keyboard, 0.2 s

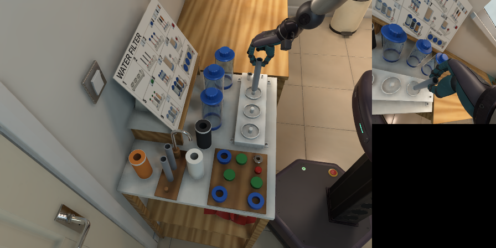R 203 666 715, 0 100 1, -87 -1 49, 15, tips 15 31 124, 24 62 125, 7 62 125, -10 43 56, -22 42 51. Base. Camera 868, -8 82 57, 100 9 0

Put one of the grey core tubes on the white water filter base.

> f5 s1 x15
